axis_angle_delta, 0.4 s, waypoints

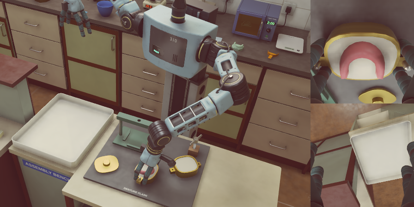R 366 -310 377, 0 0 -100, 0 100 0, 112, tips 19 -66 131, 19 66 131, -19 66 131, -19 -66 131. L 544 237 35, 3 -17 -99, 98 17 0, 84, tips 19 50 131, 19 -50 132, -19 -50 132, -19 50 131. Base. Camera 1216 701 1036, -64 -43 -63, -60 80 7

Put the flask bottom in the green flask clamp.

right position: 0.1 0.0 0.0
left position: 0.0 0.0 2.0; rotation: -0.01 0.05 -1.00 1.5; gripper: 6.9; thumb: 0.0 -3.4 -0.4; index: 0.0 5.2 -1.0; middle: 0.0 5.1 -1.0; ring: 0.0 -5.1 -1.0
